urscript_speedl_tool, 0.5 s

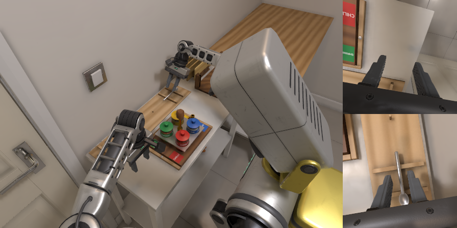R -14 708 863, -34 90 -27, -82 -15 55, 28. L -117 654 397, 0 100 0, -58 0 -81, 50. Base. Camera 777, -1 72 69, 100 2 0

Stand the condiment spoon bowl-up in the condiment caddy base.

speedl(in_tool([-0.012, 0.005, 0.017, -0.01, 0.00, 0.06]), a=5) # right
rq_move(189) # right
speedl(in_tool([0.000, 0.000, 0.000, 0.00, 0.00, 0.00]), a=5) # left
rq_move(138) # left
set_base([0.000, 0.000, 0.000])
